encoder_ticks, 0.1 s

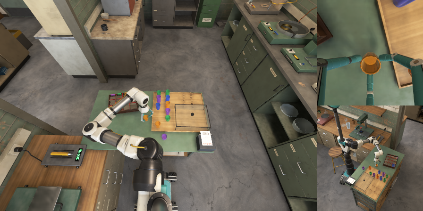R joints 75 14 98 117 -74 -94 95, 112 -573 46, 0 0 -100, -69 73 0, 45, tips 0 -29 199, 25 14 199, -26 15 199. Torso joints 438. Base. Head -88 58. Camera -17 -79 1050, 2 -52 -85, -100 -3 0
2897,2209,3158,3382,1201,982,3127,45,0,-29,199,25,14,199,-26,15,199,438,0,0,2048,1046,2708

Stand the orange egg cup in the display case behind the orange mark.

2896,2209,3158,3382,1201,982,3127,37,0,-24,199,22,13,199,-22,13,199,438,0,0,2048,1047,2708
